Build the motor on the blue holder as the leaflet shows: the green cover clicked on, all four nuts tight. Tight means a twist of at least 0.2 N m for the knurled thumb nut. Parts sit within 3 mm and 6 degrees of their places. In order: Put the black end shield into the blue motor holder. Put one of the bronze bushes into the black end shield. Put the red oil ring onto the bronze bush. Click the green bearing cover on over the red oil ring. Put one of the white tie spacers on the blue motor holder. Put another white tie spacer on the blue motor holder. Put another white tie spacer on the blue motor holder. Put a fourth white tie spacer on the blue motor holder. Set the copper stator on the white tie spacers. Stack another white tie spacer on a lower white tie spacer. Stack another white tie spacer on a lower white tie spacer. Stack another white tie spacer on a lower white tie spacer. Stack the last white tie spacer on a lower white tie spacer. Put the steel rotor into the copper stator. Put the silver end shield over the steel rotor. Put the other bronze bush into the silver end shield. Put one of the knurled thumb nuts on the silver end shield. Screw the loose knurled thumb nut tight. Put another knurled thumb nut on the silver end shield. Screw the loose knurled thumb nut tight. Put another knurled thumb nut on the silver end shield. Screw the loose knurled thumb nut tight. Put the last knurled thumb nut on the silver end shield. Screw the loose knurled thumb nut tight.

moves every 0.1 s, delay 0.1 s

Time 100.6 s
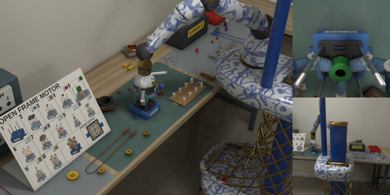C538 R499796627501600500407501462028t500476631i519510632m481510632e560681639

R500500500500500500500
R500501500
R500502500
R500503500
R500503500
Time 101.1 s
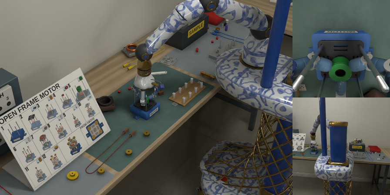C538 R499797627501600500407501462028t500476631i519510632m481510632e560681639

R500502500
R500502500
R500503500
Rm511492492
R500501500
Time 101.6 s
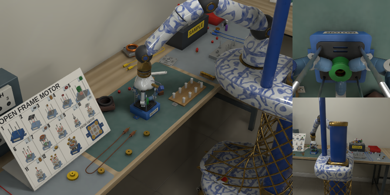C538 R499799627501600500407501462028t500476631i519510632m481510632e559682639

R500502500
R500502500
R500502500
R500503500
hold
hold
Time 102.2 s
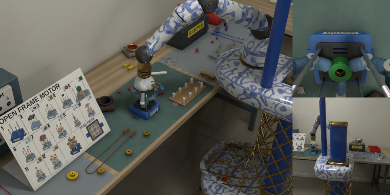C538 R499799627501600500407501462029t500476631i519510632m481510631e559683639

R500501500
R500500501
hold
R501500500
R501499499
hold
R501501500t500509496i490493494m510492493
R501502500
R500503500
R501503500
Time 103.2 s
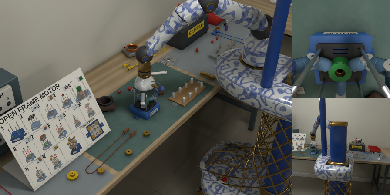C538 R499799627501600500407501462029t500475631i519509631m481510631e559682639

hold
R500502500
R499501499
hold
R499500500
R498499501
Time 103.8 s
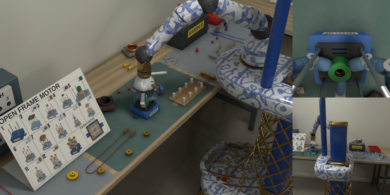C538 R499799626501600500407501462029t500475631i519509631m481509631e559683639

hold
R500499501
hold
R500500501
R500502501
R500503501
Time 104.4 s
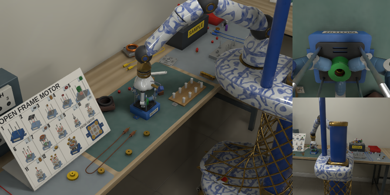C538 R498799627501600500407501462029t500475631i519509631m481509631e559683639

R500503501
hold
R500502503
R501501503t500510495m509492494
R501501502
R500502500
